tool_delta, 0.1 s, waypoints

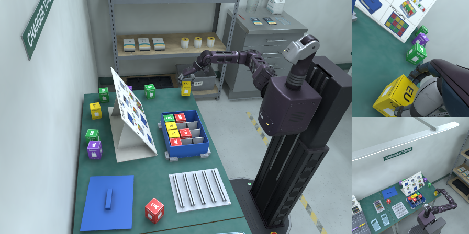R 116 901 1369, -3 100 0, -100 -3 -7, 46, tips 13 10 105, 20 68 105, 5 68 105, -8 33 50, -18 33 45. Base. Camera 998, 4 65 76, 100 -6 0

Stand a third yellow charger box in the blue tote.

R510502450500500500485t501526495i499487498m499487497r500500499l500500499 B500500500
